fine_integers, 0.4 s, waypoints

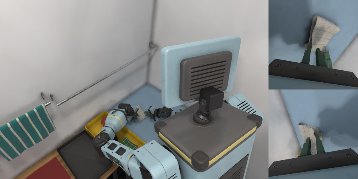R 516 -71 35, 70 27 -66, -62 -24 -75, 17. L 527 12 42, 5 -53 -85, 31 -80 51, 17. Base. Camera -122 456 1099, 60 -39 -70, -52 -85 2
51603,-7077,3465,-19572,13460,-6081,1720,52689,1208,4217,25490,4275,-562,1746,0,0,0

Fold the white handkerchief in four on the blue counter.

49815,-7655,4928,-19516,13543,-6124,2019,52479,2546,6223,25480,4286,-597,1744,3,-4,1
